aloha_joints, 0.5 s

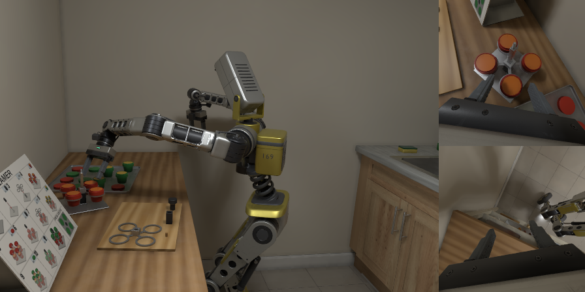R joints 120 67 -102 106 -78 111 155, 377 -354 180, -9 -15 -98, -90 44 2, 72. L joints 106 20 -121 56 -97 91 111, 608 302 109, 12 58 -81, 98 -20 0, 72. Torso joints 363. Base. Camera -250 1559 607, 25 -94 -24, -96 -27 4
[1.855, 0.345, -2.118, 0.983, -1.685, 1.585, 1.940, 0.65, 2.101, 1.168, -1.783, 1.859, -1.354, 1.942, 2.702, 0.65, 0.363, 0.000, 0.000, 0.000]

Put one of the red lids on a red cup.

[2.020, 0.430, -2.082, 1.181, -1.649, 1.717, 1.975, 0.65, 2.100, 1.168, -1.783, 1.858, -1.355, 1.942, 2.702, 0.65, 0.363, 0.000, 0.000, 0.000]
